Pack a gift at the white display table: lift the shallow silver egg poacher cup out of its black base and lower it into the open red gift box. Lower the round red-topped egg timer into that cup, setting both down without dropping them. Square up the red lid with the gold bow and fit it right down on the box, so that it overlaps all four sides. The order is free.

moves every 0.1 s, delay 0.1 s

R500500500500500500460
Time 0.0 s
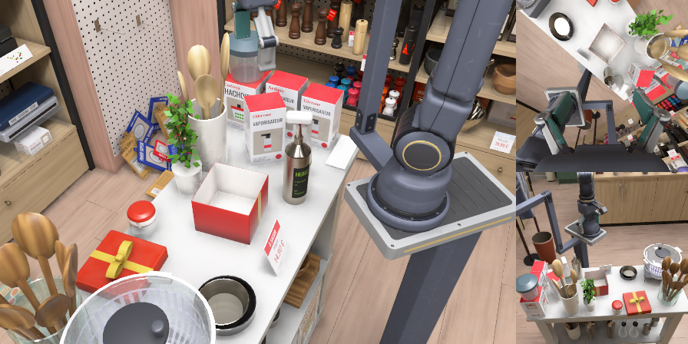C544 R499594414500600500465500594096e567533384

R499505497500500500460
R497513492500500500460
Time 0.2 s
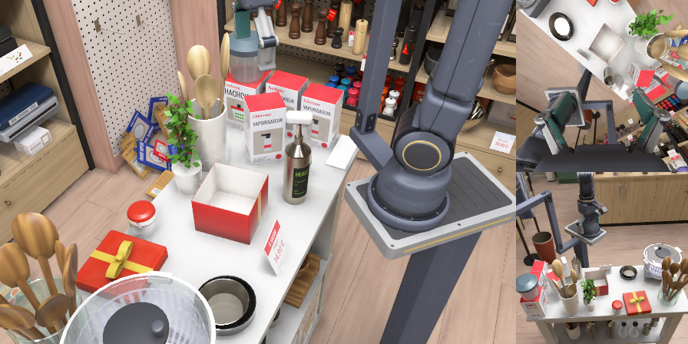C544 R499594414500600500465500594096e567533384

R494524485500501500500
R492535479500501500460
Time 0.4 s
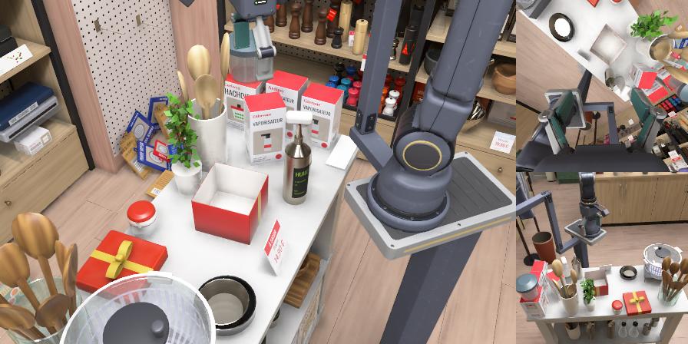C544 R498599411500600500465500594087e567533384

R491542475500501500460
R490544473500501500460
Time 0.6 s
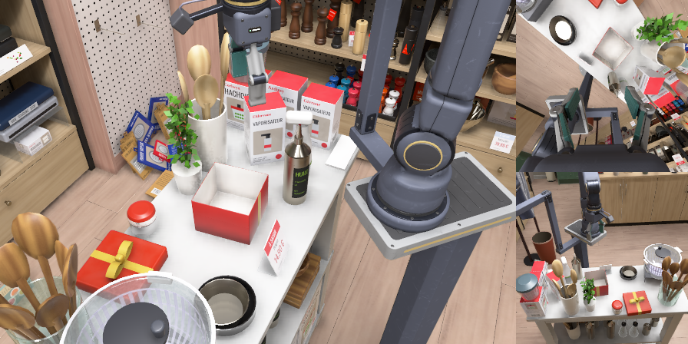C544 R496607406501600500466500594070e566533385

R490545472500501501460
R490545472499501501462
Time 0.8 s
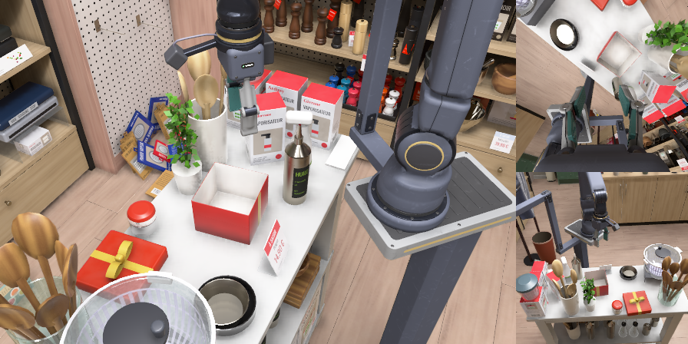C544 R494617400501600501467500594052e562533386

R490545473499501500500
R490545473500502500500
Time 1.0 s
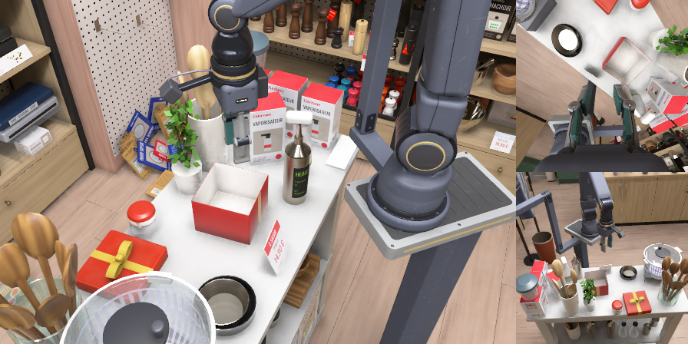C544 R492628394501600500467500595034e557533387

R490545473
R489544473500501501500
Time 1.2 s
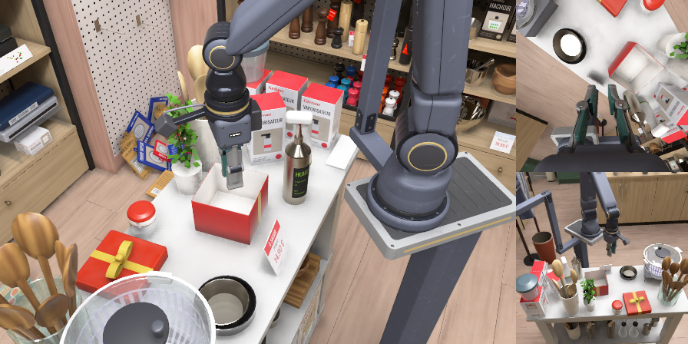C544 R489638388501600501469500595018e549534387

R489545474499501501500
R490546474499501501500
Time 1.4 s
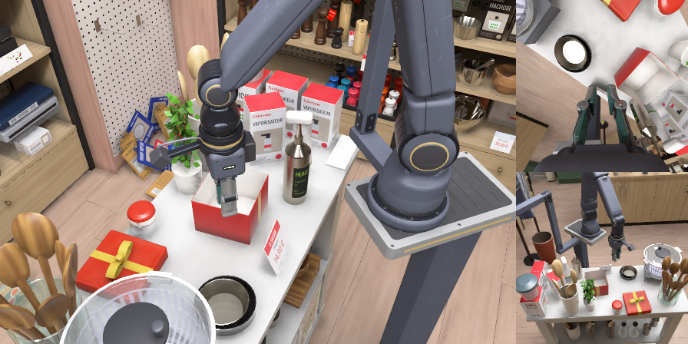C544 R487648382501600501470500595018e540536388

R491545475
R491543477500501501500
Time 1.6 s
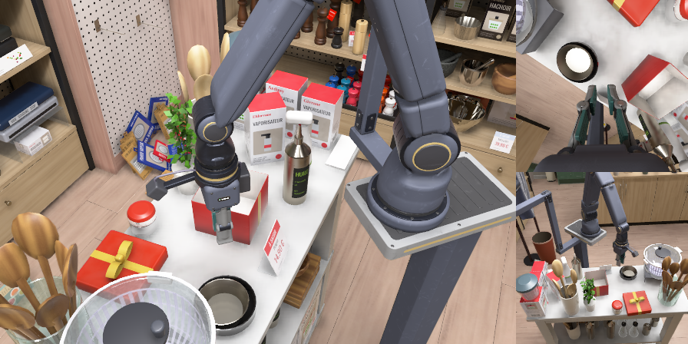C544 R485659376501600500470500595018e530540386

R492535483
R495525489500501500500
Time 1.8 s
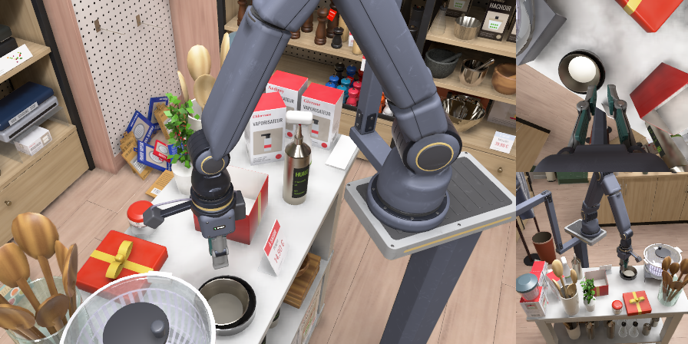C544 R484666372500600500471500596018e520545383

R498514495
R499505499
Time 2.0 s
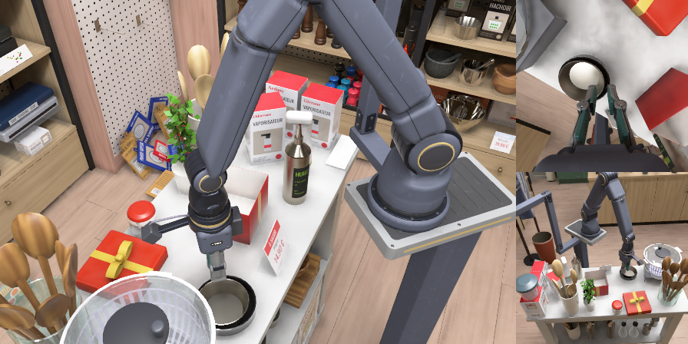C544 R483672370501600500471500596018e515549380

hold
hold
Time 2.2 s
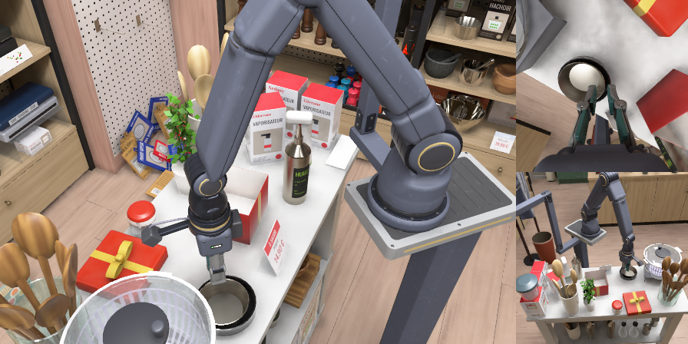C544 R482673369500600500472500596018e514549380

hold
R500506501
R500512502
R500513502
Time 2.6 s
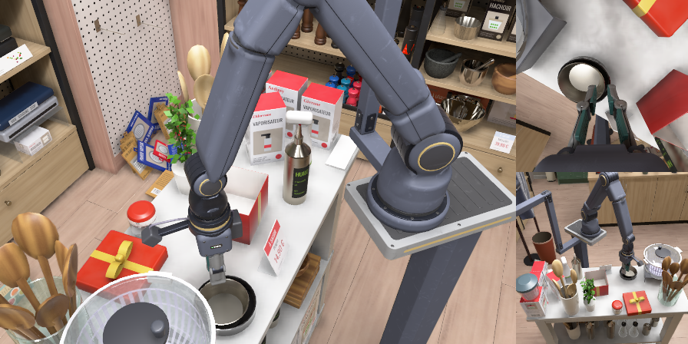C544 R482673369500600500472500596018e513550380

R500512501
R500511500
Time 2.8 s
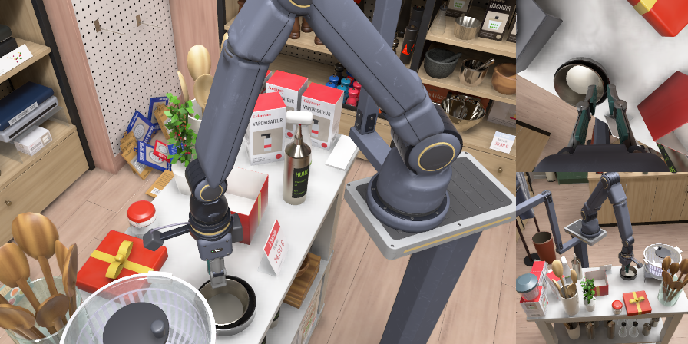C544 R482677370500600500472500596018e511552379

R500509500
hold
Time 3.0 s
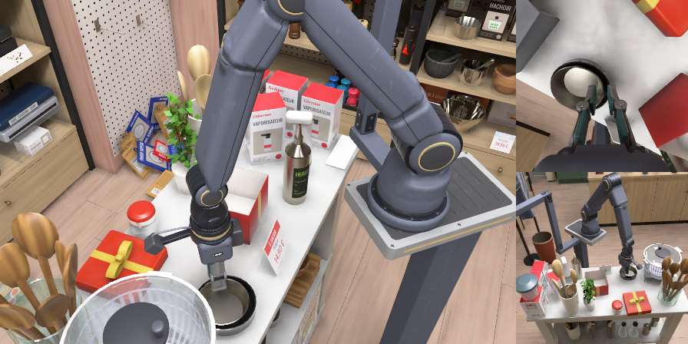C544 R482680370500600500472500596018e509554379

R500501500
hold
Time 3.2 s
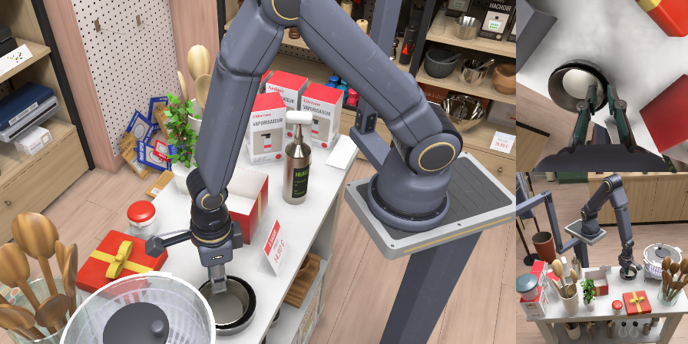C544 R482681370500600500472500596018e508554378

hold
R500500500500500500482
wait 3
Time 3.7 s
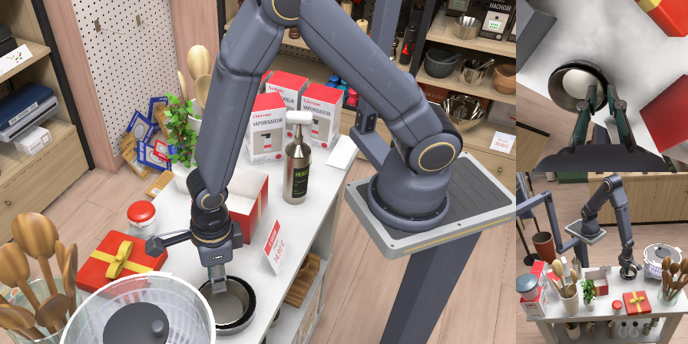C544 R482681370500600500472500596018e508554378

hold
hold
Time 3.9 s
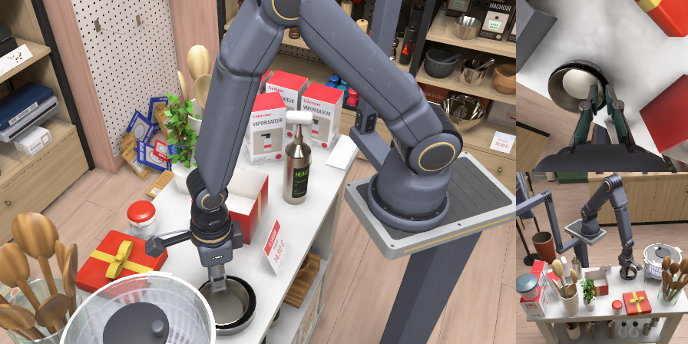C544 R482681370500600500472500596009e508554378

hold
hold
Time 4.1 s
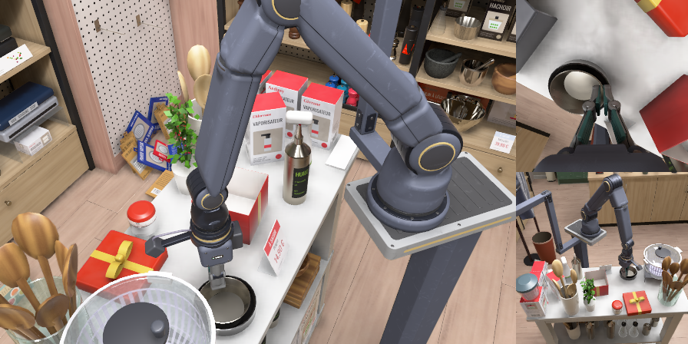C544 R482681370500600500472500596004e508554378

hold
hold
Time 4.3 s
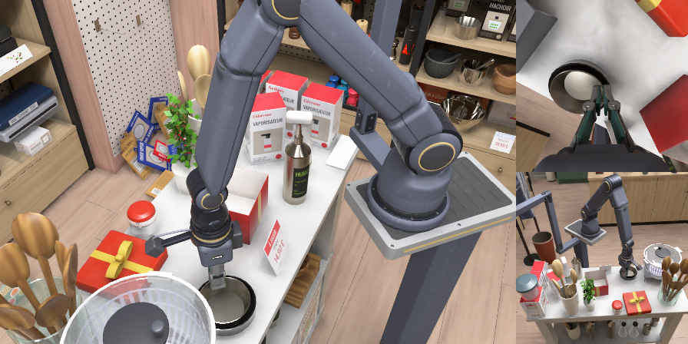C544 R482681370500600500472500596003e508554379

R500497500
R500491500
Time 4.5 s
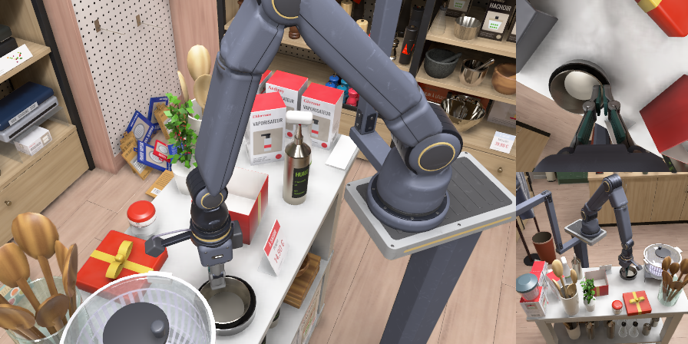C544 R482681370501600500472500596003e508554379

R500481501
R500470502
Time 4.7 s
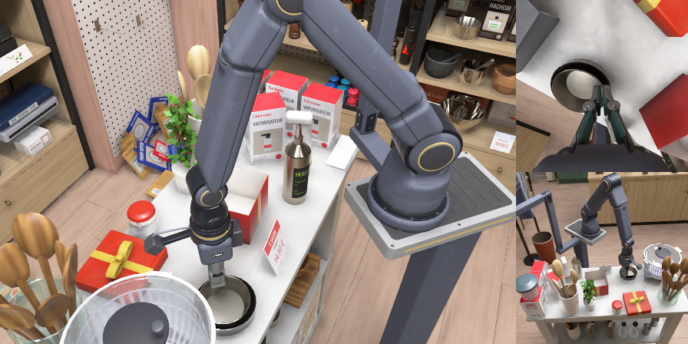C544 R482679370500600500472501596002e509553379

R500463509500498500500
R500461522500496500500
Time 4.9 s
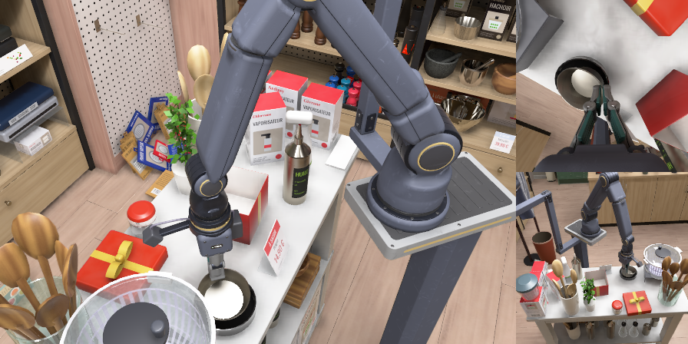C544 R483674370500600500472500596002e514549380

R500465534499496500500
R500472542500496500500
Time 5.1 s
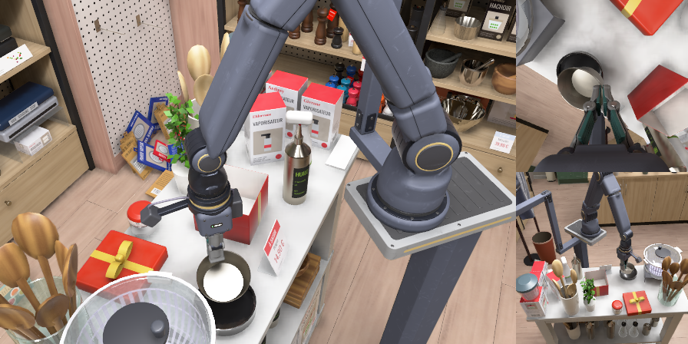C544 R483666373500600500470500595002e522544385

R500479546500496500500
R501484549500496500500
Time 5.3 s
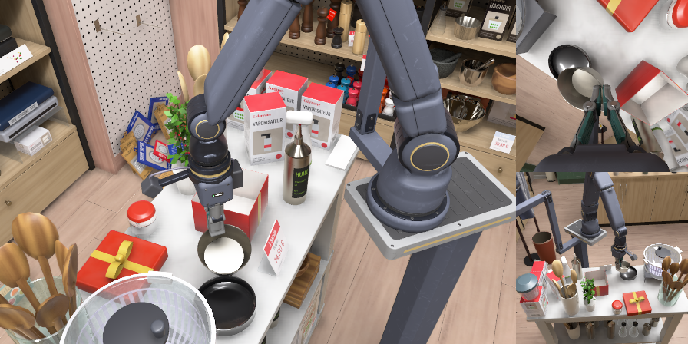C544 R482657384500600500466500594002e528541390

R501487550501496500500
R500490550501496500500
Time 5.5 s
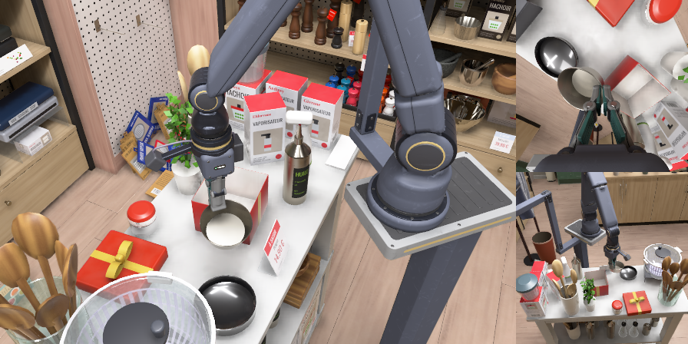C544 R483654392500600499464501593002e531540394

R500493550500496500500
R501496548500497500500
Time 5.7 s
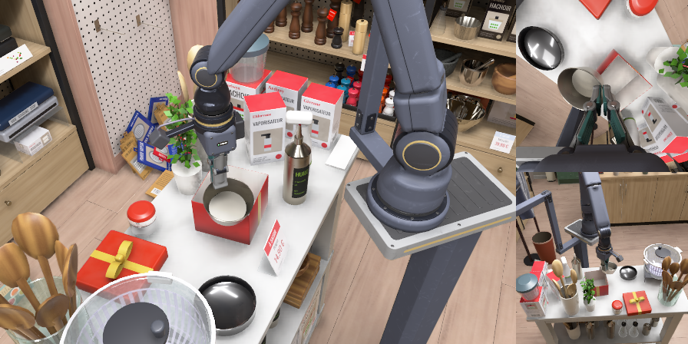C544 R483651406500600500460500592002e533539397

R501500539501497500500
R501505525
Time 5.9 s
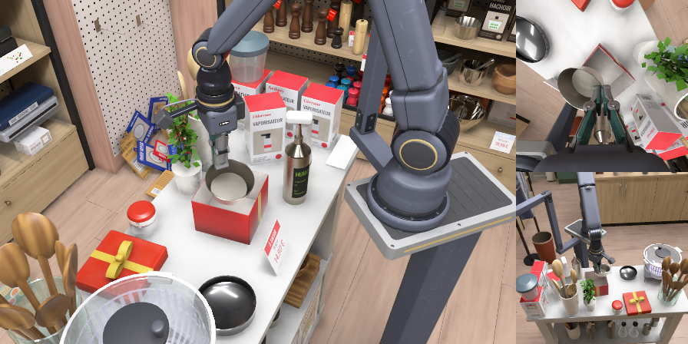C544 R483650414500600499458501591002e533540401

R500506513500499500500
R499502505500499500500
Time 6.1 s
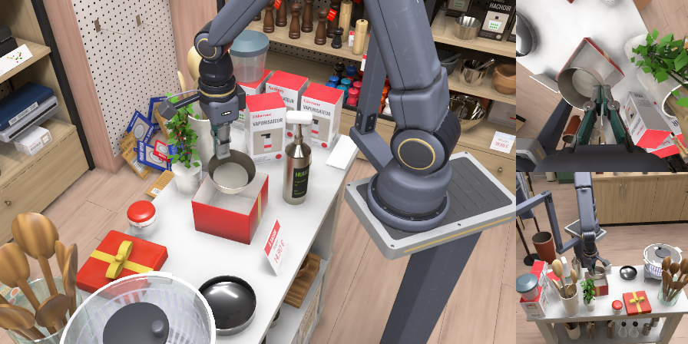C544 R483651423500600500456500590002e532541404

hold
hold
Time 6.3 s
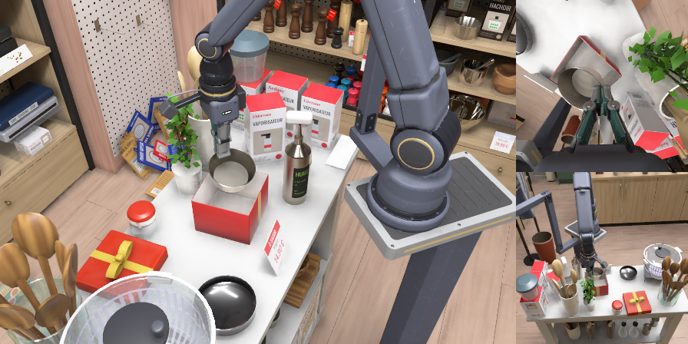C544 R483652424500600500455500590002e531542405

hold
hold
R501510498
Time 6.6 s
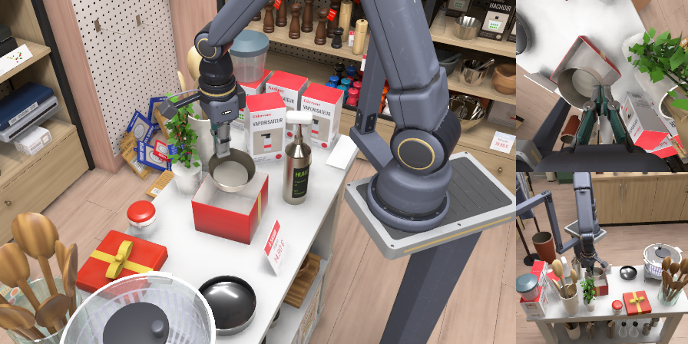C544 R483652424500600500455500589002e531541405

R501521498
R500531498
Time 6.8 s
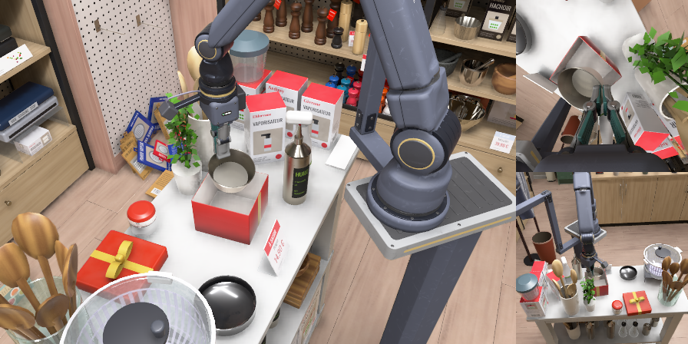C544 R483652424500600500455500589002e530542405

R500537499
R501539500
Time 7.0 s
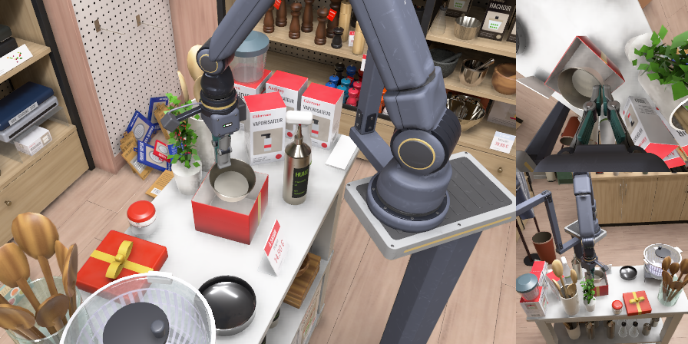C544 R483660423500600500455500589002e526545407

R500536500
R500527500
